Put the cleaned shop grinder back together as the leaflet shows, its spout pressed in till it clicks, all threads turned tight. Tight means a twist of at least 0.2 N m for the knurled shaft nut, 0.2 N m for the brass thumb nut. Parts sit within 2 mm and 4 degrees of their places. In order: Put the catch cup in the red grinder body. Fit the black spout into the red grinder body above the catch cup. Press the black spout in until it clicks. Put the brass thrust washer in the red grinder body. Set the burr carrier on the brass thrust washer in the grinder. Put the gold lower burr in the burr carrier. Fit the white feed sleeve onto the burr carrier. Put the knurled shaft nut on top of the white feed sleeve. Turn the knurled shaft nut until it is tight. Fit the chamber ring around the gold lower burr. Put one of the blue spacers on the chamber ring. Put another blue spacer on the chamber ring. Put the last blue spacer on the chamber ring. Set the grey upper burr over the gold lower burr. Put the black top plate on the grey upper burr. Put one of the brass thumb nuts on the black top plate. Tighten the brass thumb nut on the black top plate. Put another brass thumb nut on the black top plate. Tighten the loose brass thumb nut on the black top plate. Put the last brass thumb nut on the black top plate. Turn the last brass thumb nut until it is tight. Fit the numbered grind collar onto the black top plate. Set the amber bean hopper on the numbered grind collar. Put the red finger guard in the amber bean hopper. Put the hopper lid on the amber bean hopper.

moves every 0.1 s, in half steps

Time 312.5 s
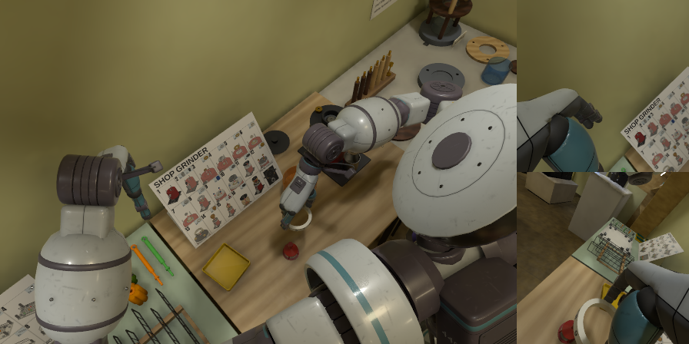C557 R506748375499600499424499434054t522508653i522609655m509556579e616721448 L411674357500600500545500411119t521514652i530370654m506370654e411687242

R554476587501536497500
R553480590501536497500
R549482592500536500500e610468493
R548482593500536500500
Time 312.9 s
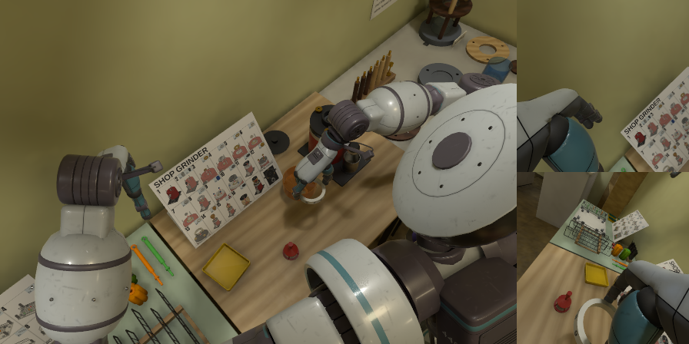C557 R517743395499600499409499458054t522508653i522609655m509556579e641715447 L411674357500600500545500411119t521514652i530370654m506370654e411687242

R546482593502536499500
R542484595502536499500
R540484596502536499500
R537484598502536499500
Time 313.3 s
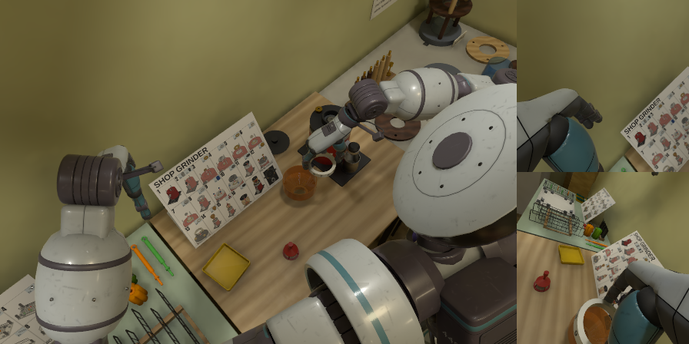C557 R527739416499600499401499484054t522508653i522609655m509556579e660709443 L411674357500600500545500411119t521514652i530370654m506370654e411687242

R534484597502536499500e559470482
R531484599500536500500e551470484
R529486600500536500500
R525492602502536499500
